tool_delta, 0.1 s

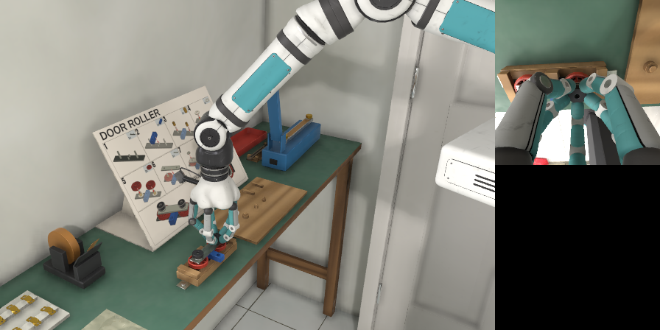R -64 617 895, 0 100 0, 100 0 4, 18, tips 0 -18 146, 17 -6 146, 10 13 146, -10 13 146, -17 -6 146. Camera 665, 0 44 90, 100 -1 0

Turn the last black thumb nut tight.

R500500500501500504486t500506496i488505493m494489494r506490494l510503495
